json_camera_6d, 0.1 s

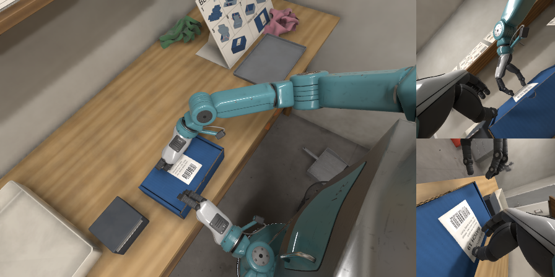R -119 63 765, -30 28 91, -55 73 -41, 41, tips 18 20 125, 22 77 127, 4 74 125. L -50 172 667, -63 -14 76, 50 68 54, 34, tips 15 -22 125, 21 -71 125, 4 -72 125. Base. Camera 1628, -8 -49 -87
{"right": {"position": [-0.119, 0.063, 0.765], "rotation": [0.777, 0.627, 0.058, -0.555, 0.726, -0.407], "gripper": 0.041, "thumb": [0.018, 0.020, 0.125], "index": [0.022, 0.077, 0.127], "middle": [0.004, 0.074, 0.125]}, "left": {"position": [-0.050, 0.172, 0.667], "rotation": [0.596, -0.719, 0.358, 0.497, 0.680, 0.538], "gripper": 0.034, "thumb": [0.015, -0.022, 0.125], "index": [0.021, -0.071, 0.125], "middle": [0.004, -0.072, 0.125]}, "base": [0.000, 0.000, 0.000]}

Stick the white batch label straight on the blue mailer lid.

{"right": {"position": [-0.110, 0.064, 0.753], "rotation": [0.777, 0.627, 0.059, -0.555, 0.727, -0.405], "gripper": 0.041, "thumb": [0.017, 0.020, 0.125], "index": [0.022, 0.076, 0.126], "middle": [0.004, 0.074, 0.125]}, "left": {"position": [-0.073, 0.198, 0.634], "rotation": [0.708, -0.638, 0.304, 0.480, 0.750, 0.456], "gripper": 0.066, "thumb": [0.015, -0.004, 0.125], "index": [0.021, -0.089, 0.125], "middle": [0.004, -0.089, 0.125]}, "base": [0.000, 0.000, 0.000]}
